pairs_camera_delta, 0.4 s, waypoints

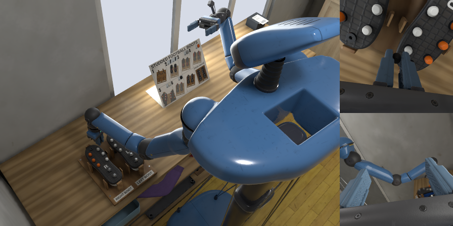R 136 -396 1512, -63 51 -59, -77 -34 54, 94. L -369 148 1667, -3 61 79, -53 66 -53, 14. Base. Camera 2388, 4 -61 -79

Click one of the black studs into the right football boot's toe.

L: position x=-46 y=+23 z=+5 rotation rx=+0.0 ry=-3.7 rz=-3.9 grip=-14
